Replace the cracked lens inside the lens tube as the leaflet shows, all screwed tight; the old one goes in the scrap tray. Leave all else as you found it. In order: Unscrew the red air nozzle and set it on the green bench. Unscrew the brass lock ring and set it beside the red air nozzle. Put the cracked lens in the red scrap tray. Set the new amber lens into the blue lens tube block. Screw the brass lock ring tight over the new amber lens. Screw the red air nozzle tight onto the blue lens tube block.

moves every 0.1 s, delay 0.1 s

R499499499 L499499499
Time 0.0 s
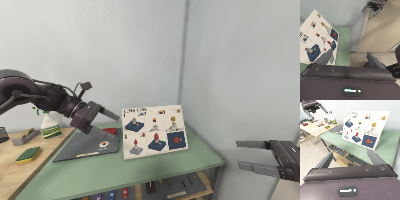C516 R571568315426536557562505578110e617553194 L467554331581557516514508401110e377553263 E497516

R500498499 L499498499
R500495499e501495502 L500495499e500496501
R499490499e501490501 L500491498e500491501
R499486498e501485501 L500486498e500486500
R500482498e501482501 L499482499e500482500
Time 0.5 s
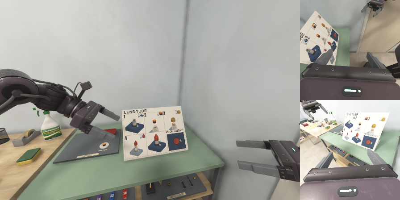C516 R571568315426536557562505578110e617554194 L467553331581557516514508401110e377554263 E497516

R500478499e501479502 L499478499e501479501
R499475499e501479502 L499475499e502478502
R499474499e501480502 L500474499e502478502
R500479499e501482502 L500479498e501481501
R500483499e501483502 L500483498e500483501
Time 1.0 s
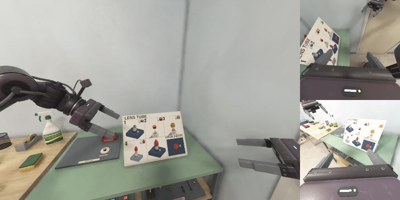C516 R571566315426537557562505578110e617554194 L467551331581557516514507401110e378553264 E497516

R499482499e501482502 L499482499e500482501
R499481499e501481502 L499481499e500481501
R499480498e501480501 L499480499e500481501
R499478498e501479501 L499479499e500479501
R499478499e501478502 L500478498e500478500
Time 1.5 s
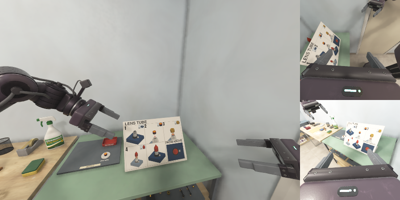C516 R571567315426536557562505578110e617554194 L467552331581557516514508401110e378553264 E497516

R500480499e501479502 L500480498e500480500
R500479499e501480502 L499479499e501480501
R500479499e501481502 L499479499e501481501
R499483498e501482501 L500483498e500483501
R499480498e501481501 L500480498e500481501
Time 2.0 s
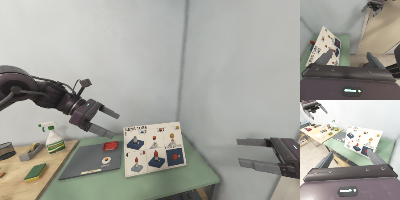C516 R571566315426537557562505578110e617554194 L467551331581557516514508401110e378553264 E497516

R499479499e501479502 L499479499e500479501
R500478499e501479502 L499479499e501479501
R499480499e501481502 L499480499e501481501
R499482498e501483502 L500482498e500483501
R499481498e501481501 L500481498e500481501
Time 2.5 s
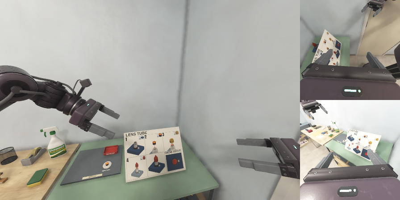C516 R571566315426537557562505578110e617554194 L467551331580557516514507401110e378553264 E497516

R500480499e501479502 L499480499e500480500
R500481499e501480502 L499481499e500481501
R499480498e501480502 L499480498e501481501
R499479498e501480502 L500479498e501480501
R499481499e501480502 L500481498e500481500
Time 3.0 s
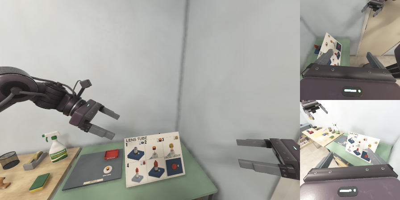C516 R571567315426537557562505578110e617554194 L467552331580557516514507401110e378553264 E497516

R499485499e501481502 L499486499e499484500
R500490498e501485501 L499490499e499488500
R500495499e501492501
R499498499
hold
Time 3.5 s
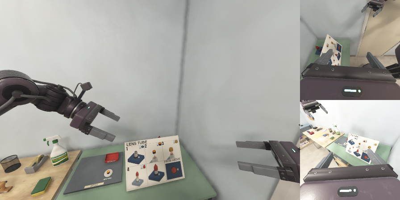C516 R571569315426537557562505578110e617553194 L467554331580557516514508401110e377553263 E497516

hold
hold
B501500501
B504501509
L499499499 B509502523
B515504538
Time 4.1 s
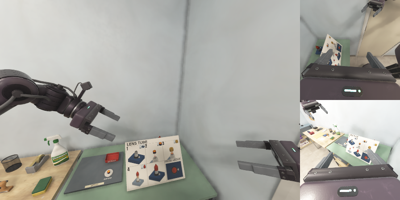C516 R571568315426536557562505578110e616553194 L467553331580557516514508401110e377553264 E497516

B520506550
B524507559
B526508566
B527508570
B527508569
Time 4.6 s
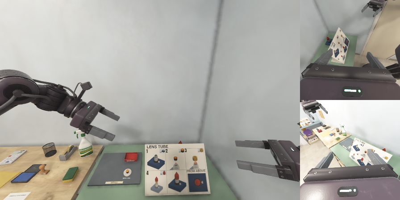C516 R571569315426537556562505578110e617553194 L466554331580557516514507401110e377553263 E497516

B525508564
B522507557
B518505547
B513503534
B508502520
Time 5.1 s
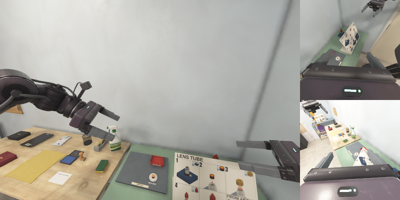C516 R571568315426537556562505578110e617553193 L467553330581557516514507401110e378553262 E497516

B504500509
B504493512
B507484527
B513477544
B518471556
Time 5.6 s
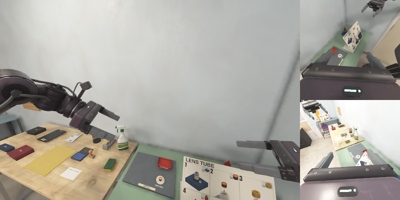C516 R571568315426537557562504578110e618553195 L467553331581557516514508401110e379553265 E497516

B521466563
B521465566
B521466565
B519469560
B515475550
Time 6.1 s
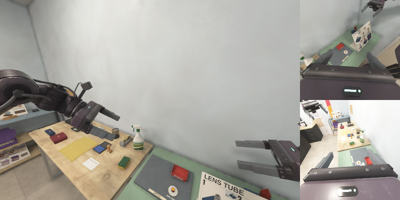C516 R571569315426536556562505578110e616553194 L467554331580557516514507401110e377553263 E497516

R497498497 B511482536
B506490520
hold
hold
hold
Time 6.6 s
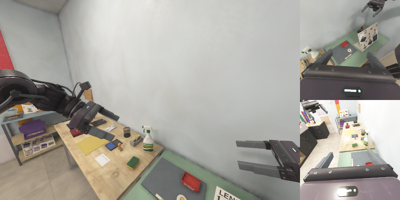C516 R570568314426537556562505578110e616553193 L466553330580557516514507401110e376553262 E497516

hold
hold
hold
hold
hold
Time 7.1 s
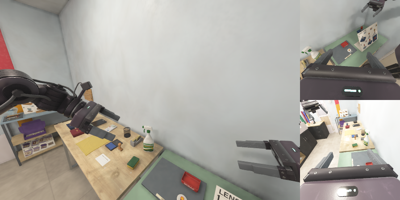C516 R571568315426537557562505578110e617553194 L467553331580557516514507401110e377553263 E497516

hold
hold
E493505
E472521
E440545
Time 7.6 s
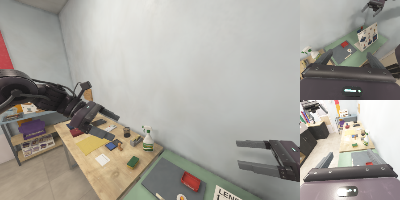C516 R570568315426536556562505578110e617553195 L466553331580557517515508401110e377553263 E496516

E407569
E384586
E376592
E385586
E410567
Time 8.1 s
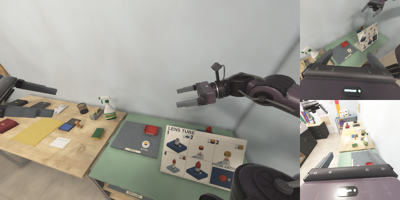C537 R519559340408537515518505598110e617543255 L419544305563557552559507420110e373543203 E468537

E445541
hold
hold
hold
hold
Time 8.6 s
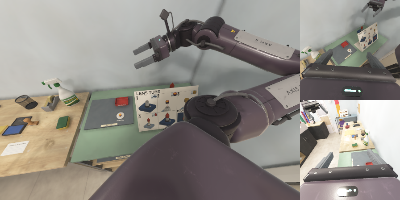C551 R481553343408536485486505599110e601537293 L398538278544557569582508443110e386538167 E450550

hold
hold
R506506505490506495460
R512514512480512490460
R517521519471520486460
R522526524465527483500
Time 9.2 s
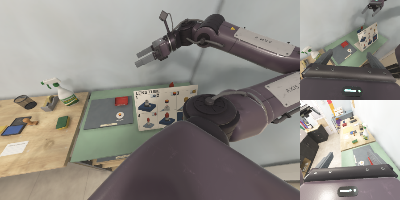C551 R485557347410543488500527596110e600536294 L398538278543557570582508443110e386537167 E450551

R524527527464532483500
R524527527466535485467
R524527526469537488500
R524527526471539490500
R524527526472541492500
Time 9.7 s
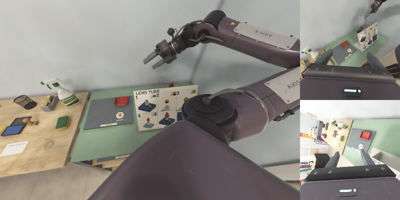C551 R498573363424564508561568540065e599532294 L398538278543557570582507443110e386537167 E450551

R524527527473543494500
R525527528475545497500e498505510
R526527528476547500500e498506510
R526526527477548503500e497506511
R525526526478548504500e496507514
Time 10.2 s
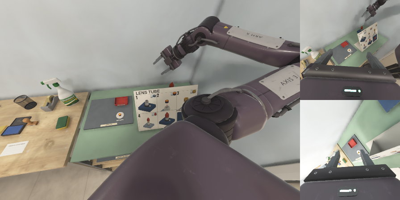C551 R512588379444577529558562447065e598534298 L398538278543557570582508443110e386537167 E450551

R525525526479548506500e494508517
R525526526480548507500
R525525525481548508500
R525526524481548509500
R524525523481549509500
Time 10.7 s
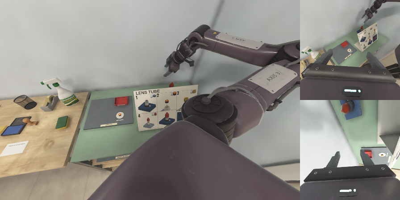C551 R526603394466586539477532408065e595537307 L398538278543557570582508443110e386537167 E450551

R523525522480549508500
R523526521480549508500
R522526519481549507500
R522527518482549504500
R520527516482547502500
